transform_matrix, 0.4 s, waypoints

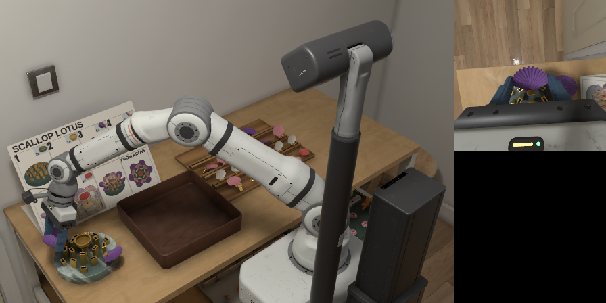R 547 522 132, 0 33 -94, 100 -2 -1, 62. Base. Camera -575 844 1205, 62 -52 -59, -64 -77 0
matrix: 0.021 1.000 0.001 0.547 0.944 -0.020 0.330 0.522 0.329 -0.006 -0.944 0.132; gripper: 0.062
base: 0.000 0.000 0.000

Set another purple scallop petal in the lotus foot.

matrix: 0.021 1.000 0.007 0.544 0.941 -0.022 0.339 0.534 0.339 -0.001 -0.941 0.092; gripper: 0.052
base: 0.001 0.000 0.000
